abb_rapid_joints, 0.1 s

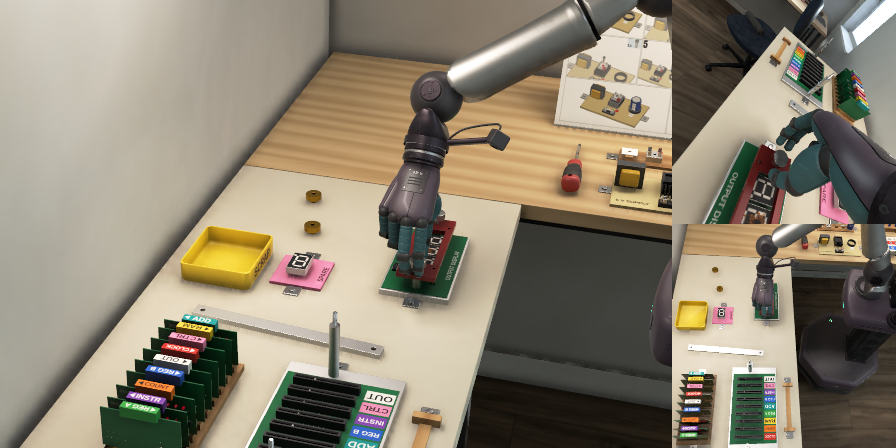R joints 9 30 30 95 27 54 -93, 479 220 59, -1 0 -100, -9 100 0, 33, tips 15 22 125, 24 71 125, 6 71 125, -10 39 65, -21 39 59. Torso joints 545. Base. Camera 2 1535 898, 37 -79 -49, -90 -43 2
MoveAbsJ [8.8,30.3,30.1,94.5,26.8,54.3,-93.3], vmax, fine, tool0;
g_MoveTo 33.3;
Set_thumb [15.0,22.5,124.6];
Set_index [23.7,71.0,125.4];
Set_middle [6.4,70.6,125.3];
Set_ring [-9.7,39.3,64.7];
Set_little [-21.2,38.9,59.3];
Set_torso [544.8];
Set_base [0.0,0.0,0.0];

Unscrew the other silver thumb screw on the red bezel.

MoveAbsJ [5.2,20.6,25.5,106.9,33.5,32.4,-71.9], vmax, fine, tool0;
g_MoveTo 33.2;
Set_thumb [15.1,21.9,124.8];
Set_index [24.4,72.0,125.5];
Set_middle [6.4,71.3,124.9];
Set_ring [-9.8,39.8,65.2];
Set_little [-20.8,39.2,59.0];
Set_base [0.1,0.0,0.0];
